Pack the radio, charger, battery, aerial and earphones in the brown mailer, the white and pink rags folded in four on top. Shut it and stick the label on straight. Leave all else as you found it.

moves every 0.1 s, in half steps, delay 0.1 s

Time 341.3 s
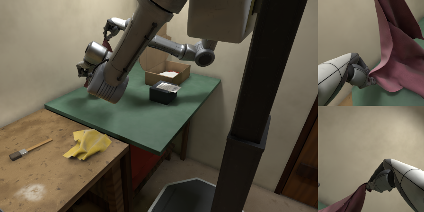C530 R437558538445577532433436538000t518548635i517563635m507549567r489547560e562572519 L414605505486598511572518433000t517456635i518445636m507451568r489453560e468563397

Rt501514495 L493458470511490511500t504469485
Rt501514495 L494462475509492511500t504469485
Rt501514495 L496470482506494508500t504469485
Rt501514495 L498480487506494506500t504468485
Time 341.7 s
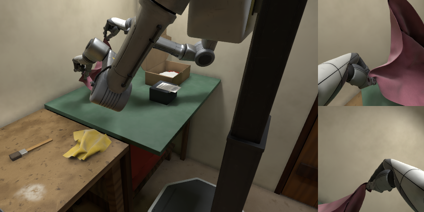C530 R437558538445577532433436538000t518548635i517563635m507549567r489547560e562572519 L412596499478596518575528440000t517456635i518445636m507451568r489453560e470565391

Rt501514495 L500490492t504468485
Rt501514495 Lt504468485
Rt501514495 L501498499t504468485
Rt501514495 Lt504468485
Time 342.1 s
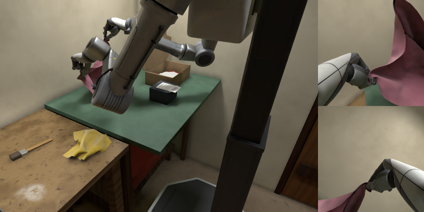C530 R437558538445577532433436538000t518548635i517563635m507549567r489547560e562572519 L411595498476595519575531442000t517456635i518445636m507451568r489453560e471566391

Rt501514495 Lt504468485
Rt501514495 Lt504468485
Rt501514495 Lt504468485
Rt501514495 Lt504468485
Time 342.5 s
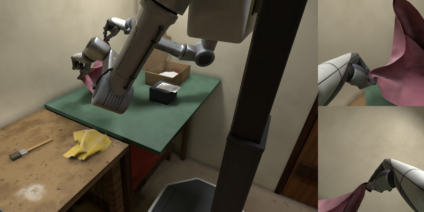C530 R437558538445577532433436538000t518548635i517563635m507549567r489547560e562572519 L411595498476595519575531442000t517456635i518445636m507451568r489453560e471566391

Rt501514495 Lt504468485
Rt501514495 Lt504468485
Rt501514495 Lt504468485
Rt501514495 Lt504468485
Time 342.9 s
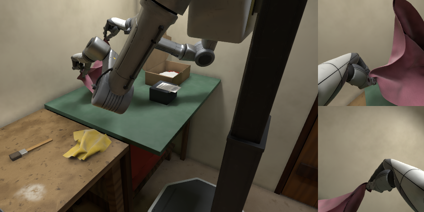C530 R437558538445577532433436538000t518548635i517563635m507549567r489547560e562572519 L411595498476595519575531442000t517456635i518445636m507451568r489453560e471566391

Rt501514495 Lt504468485
Rt501514495 Lt504468485
Rt501514495 Lt504468485
Rt501514495 Lt504468485
Rt501514495 Lt504468485
Rt501514495 Lt504468485
Rt501514495 Lt504468485
Rt501514495 Lt504468485
Rt501514495 L500496497501500501500t504468485e493496499
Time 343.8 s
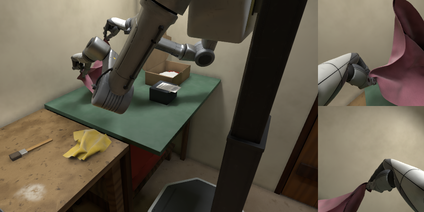C530 R437558538445577532433436538000t518548635i517563635m507549567r489547560e562572519 L411595498476595519575531442000t517456635i518445636m507451568r489453560e471566391

R500498500t501514495 L499488493501498504500t504468485e494496494
R499498501t501514495 L496478487504496507500t504468485
R497496503500500503500t501514495 L490468482507496510500t504468485
R497496503t501514495 L487460476510496513500t504468485
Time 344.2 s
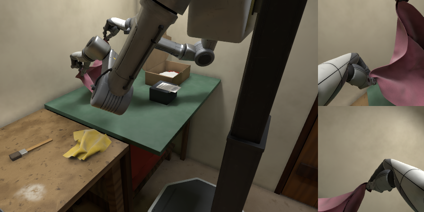C530 R437558539444577532433436538000t518548635i517563635m507549567r489547560e562571519 L410592496472594521575535444000t517456635i518445636m507451568r489453560e471566389

R494498503t501514495e493496510 L486452472510494515500t504468485
R493498504501500501500t501514495 L483446469511492517500t504468485
R494498506t501514495 L481446470513492518500t504468485
R494498506t501514495 L483446472511492520500t504469485
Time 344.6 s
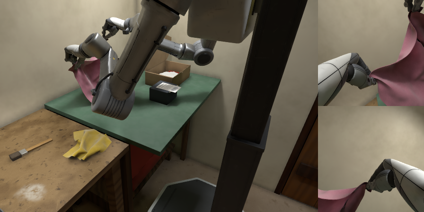C530 R435558540443576532434435537000t518548635i517563635m507549567r489547560e561571521 L405579490459587527572549452000t517456635i518445636m507451568r489453560e473567383

R494498506500500503500t501514495 L481446470511492517500t504469485e501500482
R493496504t501514495 L480446472510494515500t504469485e493496482
R493496504501500501500t501514495 L479446473509496514500t504469485e491494486
R494496506501500501500t501514495 L481448476507496513500t504468486e491494489
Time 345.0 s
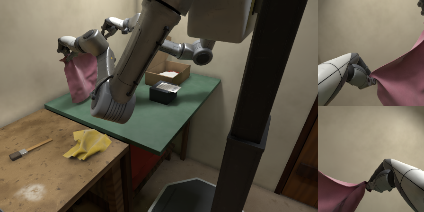C530 R433558541442575532435434537000t518548635i517563635m507549567r489547560e559570521 L400567484448579531568561459000t517456635i518445636m507451568r489453560e473567378

R496498504t501514495 L483452478506496511500t504468486
R497498503500500503500t501514495 L487458482506496508500t504469486
R499498501t501514495 L490470487503498506500t504469485
R500498503t501514495 L494480492501498504500t504469485
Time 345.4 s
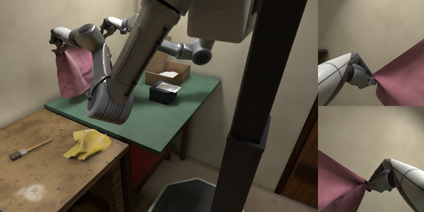C530 R432558542441574532436433537000t518548635i517563635m507549567r489547560e559570521 L396559480443575533565566463000t517456635i518445636m507451568r489453560e471566376

Rt501514495 Lt504469485
R503498500t501514495 L501496499501500501500t504469485
Rt501514495 Lt504469485
Rt501514495 Lt504469485
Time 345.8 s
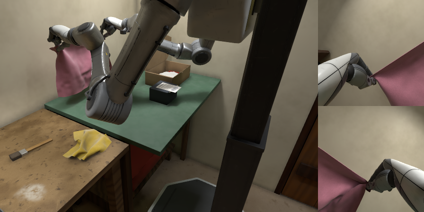C530 R431558543441574532436433537000t518548635i517564635m507549567r489547560e559570521 L396557480442574533564567463000t517456635i518445636m507451568r489453560e471566376

Rt501514495 Lt504469486
Rt501514495 Lt504469486
Rt501514495 Lt504469486
Rt501514495 Lt504469485
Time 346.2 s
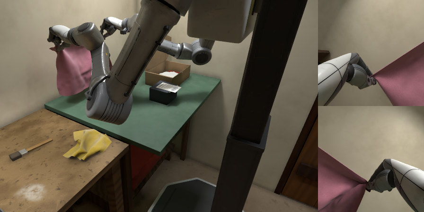C530 R432558543441574532436433537000t518548635i517564635m507549567r489547560e559570521 L396557480442574533564567463000t517456635i518445636m507451568r489453560e471566376

Rt501514495 Lt504469485
Rt501514495 Lt504469485
Rt501514495 Lt504469486
Rt501514495 Lt504469486
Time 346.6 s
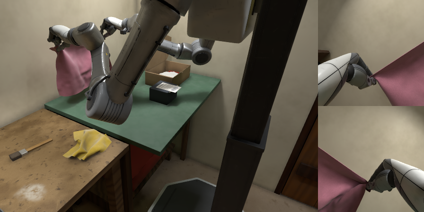C530 R432558543441574532436433537000t518548635i517564635m507549567r489547560e559570521 L396557480442574533564567463000t517456635i518445636m507451568r489453560e471566376

R503498500t501514495 Lt504469486
Rt501514495 Lt504468485
Rt501514495 Lt504468485
Rt501514495 Lt504468485
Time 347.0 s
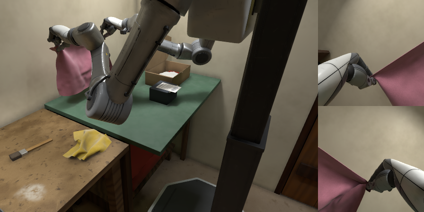C530 R432558543441574532436433537000t518548635i517564635m507549567r489547560e559570521 L396557480442574533564567463000t517456635i518445636m507451568r489453560e471566376

Rt501514495 Lt504469486
Rt501514495 Lt504469486
Rt501514495 Lt504469485
R500498503t501514495 L500498500t504468485
R494500506t501514495 L494500506t504468485
R486500511t501514495 L486500511t504468486
R479502516t501514495 L479502519t504469485
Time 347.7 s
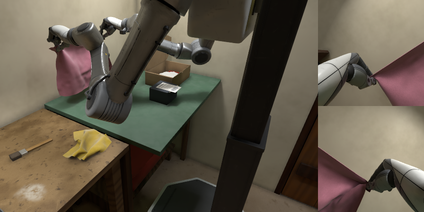C530 R430558544441574532436433537000t518548635i517564635m507549567r489547560e558570521 L395558481441574533564567463000t517456635i518445636m507451568r489453560e471566377

R472504520t501514495 L475502523t504469485
R468504524501500499500t501514495 L471504527t504469485e476488527
R466508526t501515494i502486495 L469506529t504469485
R469512526t502518493i503483494 L472514529t504469486
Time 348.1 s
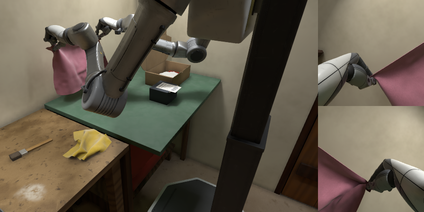C530 R422560549442575533435433537000t518548635i517563635m507549567r489547560e551567524 L387559487442574533564567463000t517456635i518445636m507451568r489453560e466563384

R480522517500500500500t502521491i503480492 L482522521499500499500t504469486
R496532507499500496500t503523489i504478491e496498501 L496530510499500496500t504469486
R511538497497500494500t502522490i503480492e506502500 L510536499497500494500t504469485
R521538490497500494500t501513495i502488496e514506491 L520538491497500494500t504469485
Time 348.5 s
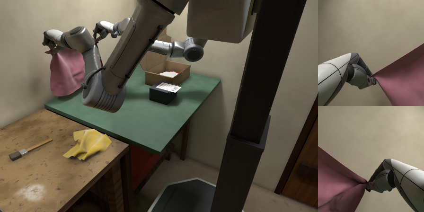C530 R420565552444576532434435537000t518548635i517563635m507549567r489547560e549567524 L385565490443576532566565463000t517456635i518445636m507451568r489453560e466563387

R525538486t501514495e518510487 L524536487499500496500t504469486
R524536484497500497500t501514495 L527536484499500496500t504469486
R525536486497500494500t501514495 L527536484497500494500t504469486
R527534484494500492500t501514495 L525536486494500492500t504469486
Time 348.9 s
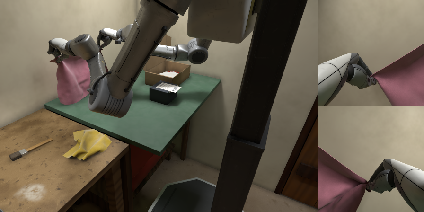C530 R425574549446578531432438539000t518548635i517563635m507549567r489547560e554569521 L390574488446579530568562461000t517456635i518445636m507451568r489453560e471566385

R527532484493500490500t501514495 L525534486494500492500t504468485
R528530486496500490500t501514495 L528532483496500490500t504469486e507504484
R530532484496500490500t501514495 L530532484496500490500t504469486
R528532483494500492500t501514495 L530532484494500492500t504469486
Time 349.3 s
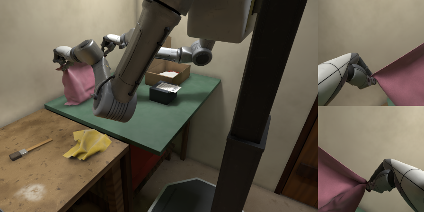C530 R432583545453584527427445541000t518548635i517563635m507549567r489547560e560571519 L397583484453584527573555459000t517456635i518445636m507451568r489453560e475568381

R528532486494500492500t501514495 L528532483494500492500t504469486
R528532486497500492500t501514495 L528532483494500492500t504469486
R530532484497500492500t501514495 L530532484494500492500t504469486
R528534483494500492500t501514495 L530532484494500492500t504469486
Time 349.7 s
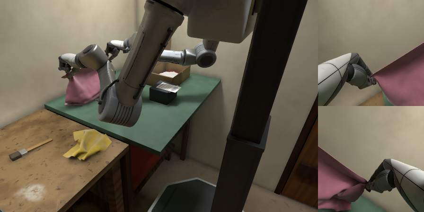C530 R438591542458587524424452543000t518548635i517563635m507549567r489547560e565573517 L403591480458588523576548457000t517456635i518445636m507451568r489453560e479570378

R527532484494500492500t501514495e516502498 L527532484496500490500t504469486
R528532483496500490500t501514495e517502500 L527534484496500490500t504469486
R530532484496500490500t501514495e517502497 L528532483494500492500t504469486
R530530484494500492500t501514495e516502496 L530530481494500492500t504469486
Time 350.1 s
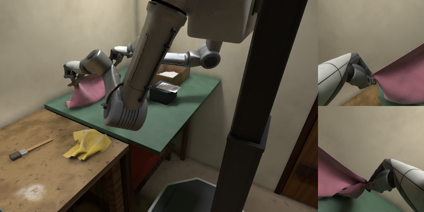C530 R443598539463591521421458544000t518548635i517563635m507549567r489547560e568573516 L408598477463591521579542455000t517456635i518445636m507451568r489453560e482571376

R531530483494500492500t501514495e516502496 L531530483496500490500t504469486
R531530483496500490500t501514495 L531530483496500490500t504469486
R531528483496500490500t501514495 L531528483494500492500t504469486
R532526481493500490500t501514495 L532528481493500490500t504469486e508502486
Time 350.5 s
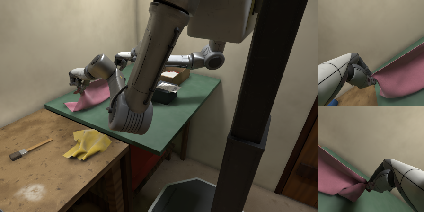C530 R450605535470594518418465546000t518548635i517563635m507549567r489547560e573574515 L415605474470594517582535454000t517456635i518445636m507451568r489453560e485572373

R532526481493500490500t501514495 L532526481494500489500t504469486e506500486
R532526481494500489500t501514495 L534524480494500489500t504469486
R534524480494500489500t501514495 L535524481494500489500t504469486
R535522481494500489500t501514495 L534524480493500490500t504469486
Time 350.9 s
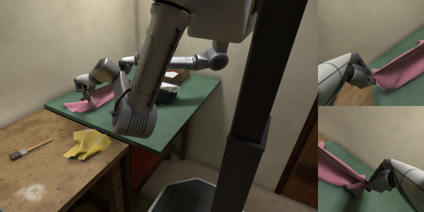C530 R457611531477596513416474547000t518548635i517563635m507549567r489547560e577575513 L422611469477596513584526452000t517456635i518445636m507451568r489453560e488572369

R535522481494500489500t501514495 L534522480493500490500t504469486
R535522481494500489500t501514495 L535520481494500489500t504469486
R537520480496500490500t501514495 L537518480494500489500t504469486
R538518478496500490500t501514495 L538518478496500490500t504469486e511500483
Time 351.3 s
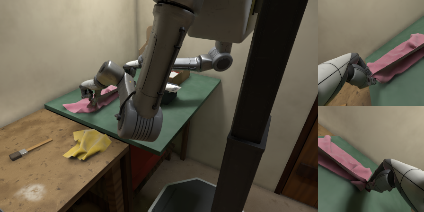C530 R465616527485598509414482548000t518548635i517563635m507549567r489547560e582575512 L430616465485598509586518451000t517456635i518445636m507451568r489453560e492573367

R539514477494500492500t501514495e521500498 L539516477494500492500t504469486
R539512477494500492500t501514495e524500498 L539512477494500492500t504469486
R537510480494500492500t501514495e521500496 L538510478494500492500t504469486
R532508481496500493500t501514495e517498494 L532508481496500493500t504469486
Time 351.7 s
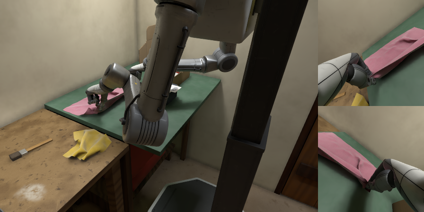C530 R474620521492600505413491549000t518548635i517564635m507549567r489547560e589575510 L440620459492600504587509451000t517456635i518445636m507451568r489453560e497574362

R527508484497500494500t501514495e514498494 L527508484497500494500t504469486
R520504489497500494500t501514495e508500497 L520506489497500494500t504469486
R513502493t501514495e504500499 L513502493t504469486
Rt501514495e501500501 Lt504469486
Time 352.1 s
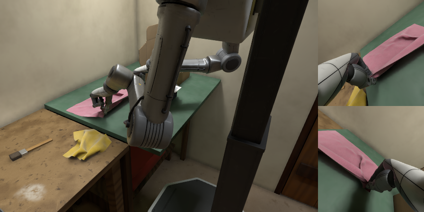C530 R479621519495600503413495549000t518548635i517564635m507549567r489547560e591575509 L444621457495600502587505451000t517456635i518445636m507451568r489453560e498574360

Rt501514495 Lt504469486
Rt501514495 Lt504469486
Rt501514495 Lt504469486
Rt501514495 Lt504469486
Rt501514495 Lt504469486
Rt501514495 Lt504469486
Rt501514495 Lt504469486
R503500500t501514495 Lt504469486
R501504501500500497500t501514495 Lt504469486
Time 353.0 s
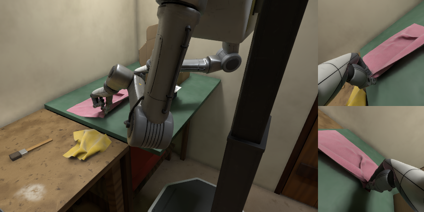C530 R479622518495600503413495549000t518548635i517564635m507549567r489547560e591575509 L444622457495600502587505451000t517456635i518445636m507451568r489453560e499574360

R500508503499500496500t501514495 Lt504469486
R499510504496500493500t501514495 Lt504469486
R499512507496500493500t501514495 Lt504469486
R499514507496500493500t501514495 Lt504469486
